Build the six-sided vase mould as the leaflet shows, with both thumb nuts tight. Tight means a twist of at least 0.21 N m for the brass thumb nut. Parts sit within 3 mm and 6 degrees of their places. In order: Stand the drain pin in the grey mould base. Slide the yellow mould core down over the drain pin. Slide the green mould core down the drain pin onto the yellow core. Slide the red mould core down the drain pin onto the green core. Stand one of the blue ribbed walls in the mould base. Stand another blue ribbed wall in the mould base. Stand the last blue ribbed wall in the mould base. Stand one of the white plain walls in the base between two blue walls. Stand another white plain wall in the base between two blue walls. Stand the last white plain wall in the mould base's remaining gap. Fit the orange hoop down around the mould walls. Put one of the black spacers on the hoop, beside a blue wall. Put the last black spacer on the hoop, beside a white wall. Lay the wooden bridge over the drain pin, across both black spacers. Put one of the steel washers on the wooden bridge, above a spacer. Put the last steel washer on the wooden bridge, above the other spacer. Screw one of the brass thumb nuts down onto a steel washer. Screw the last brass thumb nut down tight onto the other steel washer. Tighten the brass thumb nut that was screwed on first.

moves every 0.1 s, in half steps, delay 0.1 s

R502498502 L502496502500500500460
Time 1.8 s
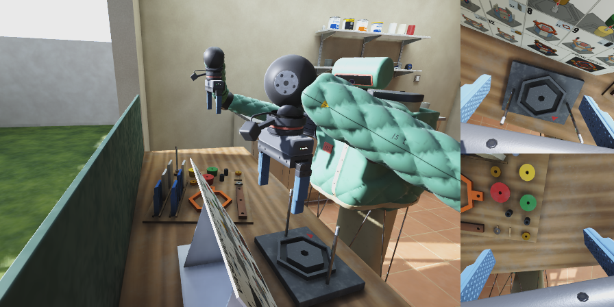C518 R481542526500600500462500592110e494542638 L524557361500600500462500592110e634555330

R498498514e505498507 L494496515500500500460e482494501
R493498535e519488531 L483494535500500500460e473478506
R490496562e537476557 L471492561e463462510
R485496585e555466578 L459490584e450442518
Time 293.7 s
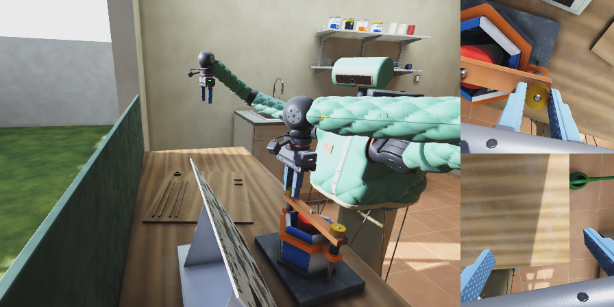C518 R467542600500600500462500592110e538543687 L543577405500600500464500593027e649515337

hold
L502498500502544500500e492504499
L502500500502590500500
L502500500500606500500e489518494
L502500500500606502500
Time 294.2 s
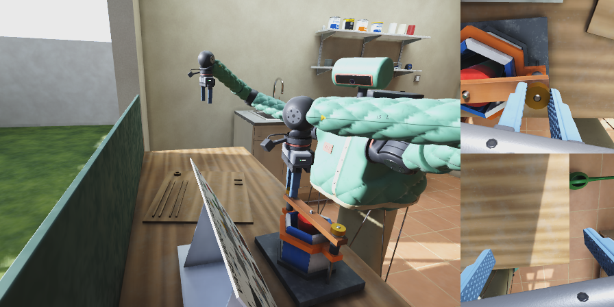C518 R467542600500600500462500592110e538543687 L543577405500600500524500597027e649517336

L502500500502608500500e489516494
L502498500502610500500
L502498500502608500500e489514496
L502498500502610500500
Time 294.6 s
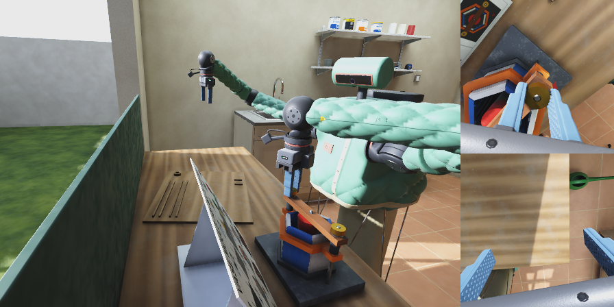C518 R467542600500600500462500592110e539543687 L543577405500600500588500548027e648521335

L502498500500606500500e487516496
L502498500500608500500
L502500500500608500500e487514496
L502500500502608500500
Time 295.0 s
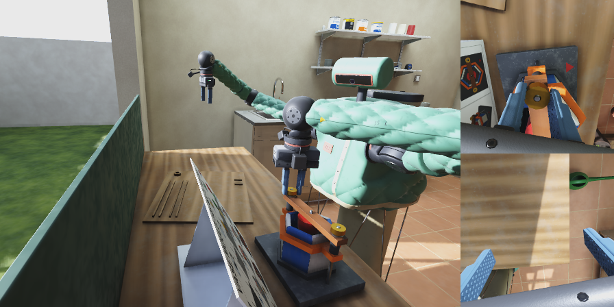C518 R467542600500600500462500592110e539543687 L543577405500600500595500470027e647524334

L502500500502608500500e489512498
L502498500500610500500
L502498500500612500500
L502500500500610500500e488512498
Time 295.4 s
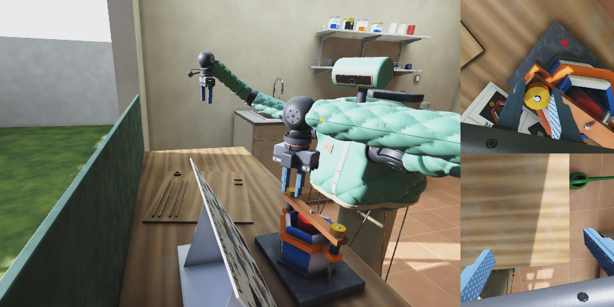C518 R467542600500600500462500592110e538543687 L543577405501600500554499416030e646528333

L502500500500594502500
L504500499500576502500
L504498499502544500500
hold
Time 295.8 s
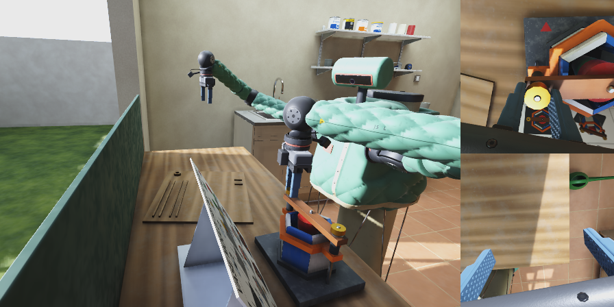C518 R467542600500600500462500592110e539543687 L543578405500600500503500400028e646530332

L502498500500504500500
hold
L502498500500502500514
L502498500500502500510
hold
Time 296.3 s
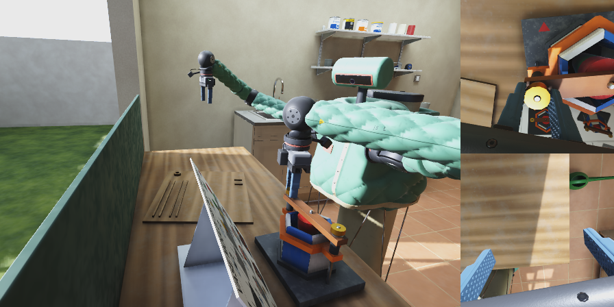C518 R467542600500600500462500592110e539543687 L543578405500600500502500400042e646530332

hold
L504496499
L504478499
L504458499e495482505
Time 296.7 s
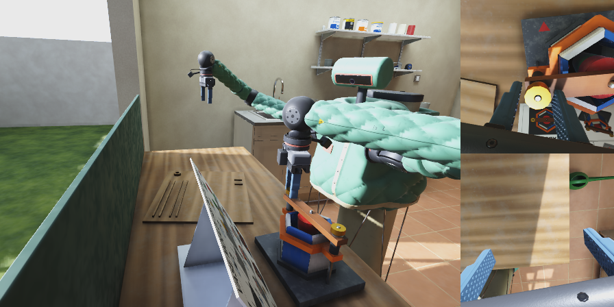C518 R467542600500600500462500592110e539543687 L543577405501600500501500400038e646529332

L509438503e497474507
L517426507500500500532e501474506
L539434516e511480504
L561448527e523486502
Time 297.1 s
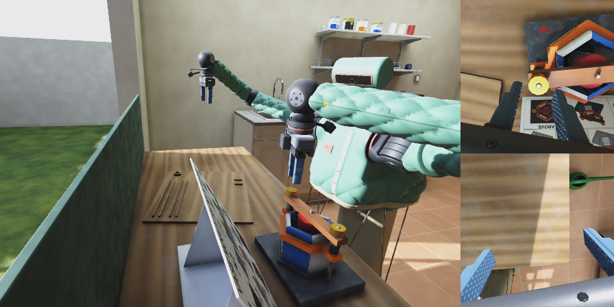C518 R467542600500600500462500592110e539543687 L545563406500600500501500400053e648524334

L574458535e531490501
L581462540e531492501
L581466538e529496502
L572470533e525494502
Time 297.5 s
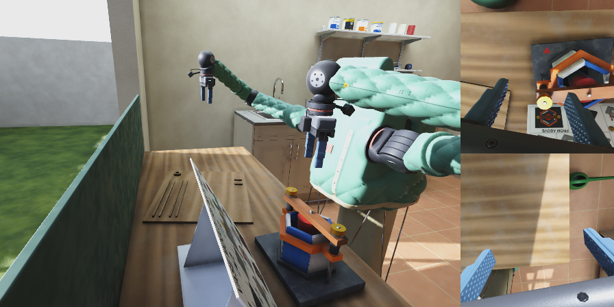C518 R467542600500600500462500592110e539543687 L563554415500600500501500400070e657522334

L555476528
L535482519
L522492509
hold
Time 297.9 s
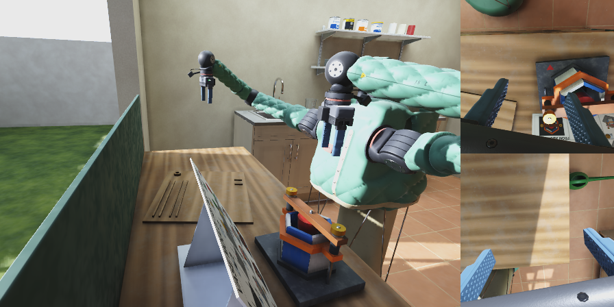C518 R467542600500600500462500592110e538543687 L572550419500600500501500400070e660522334

hold
hold
hold
hold
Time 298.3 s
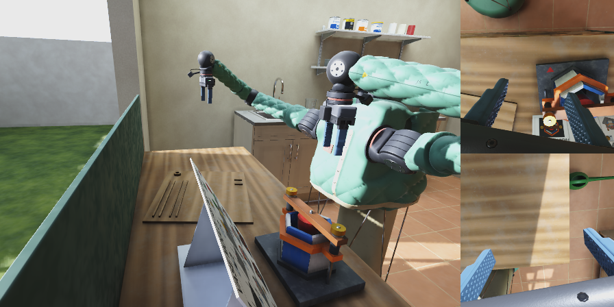C518 R467542600500600500462500592110e538543687 L572550419500600500501500400070e660522334

hold
hold
hold
hold
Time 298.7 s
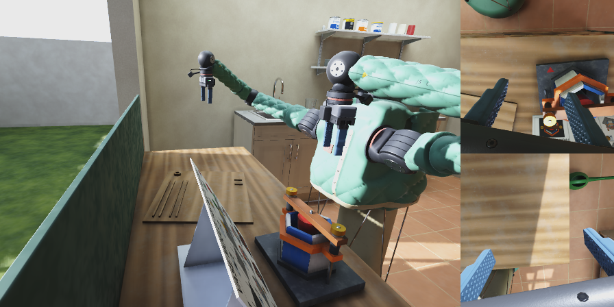C518 R467542600500600500462500592110e538543687 L572550419501600500501500400070e660522334

hold
hold
hold
hold
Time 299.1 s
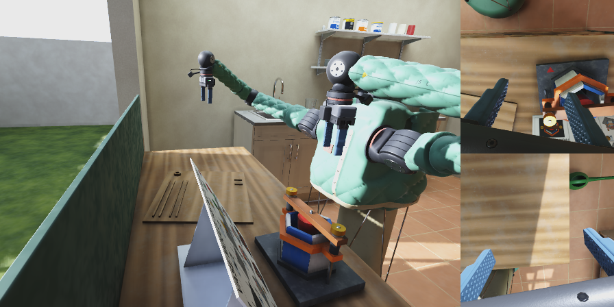C518 R467542600500600500462500592110e538543687 L572550419501600500501500400070e660522334

done
